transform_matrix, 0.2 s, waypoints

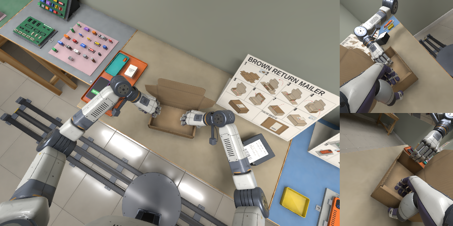R 526 -114 816, 1 2 -100, 2 100 2, 51, tips 15 16 124, 21 85 125, 4 79 125, -12 77 121, -27 79 109. L 520 102 880, 1 -1 -100, 12 99 -1, 25, tips 15 -26 124, 21 -68 125, 4 -64 122, -13 -69 121, -27 -70 109. Base. Camera 303 -37 1645, 30 5 -95, 24 -97 2
right matrix: -1.000 0.018 0.010 0.526 0.018 1.000 0.022 -0.114 -0.009 0.022 -1.000 0.816; gripper: 0.051; thumb: 0.015 0.016 0.124; index: 0.021 0.085 0.125; middle: 0.004 0.079 0.125; ring: -0.012 0.077 0.121; little: -0.027 0.079 0.109
left matrix: -0.993 0.119 0.009 0.520 0.119 0.993 -0.009 0.102 -0.010 -0.008 -1.000 0.880; gripper: 0.025; thumb: 0.015 -0.026 0.124; index: 0.021 -0.068 0.125; middle: 0.004 -0.064 0.122; ring: -0.013 -0.069 0.121; little: -0.027 -0.070 0.109
base: 0.000 0.000 0.000

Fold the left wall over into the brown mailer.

right matrix: -1.000 0.016 -0.002 0.526 0.016 1.000 -0.001 -0.115 0.002 -0.001 -1.000 0.807; gripper: 0.035; thumb: 0.016 0.023 0.123; index: 0.021 0.079 0.125; middle: 0.004 0.076 0.125
left matrix: -0.993 0.118 -0.003 0.521 0.118 0.993 0.005 0.106 0.003 0.005 -1.000 0.882; gripper: 0.029; index: 0.021 -0.069 0.126; middle: 0.003 -0.071 0.127; ring: -0.013 -0.068 0.121; little: -0.027 -0.071 0.109
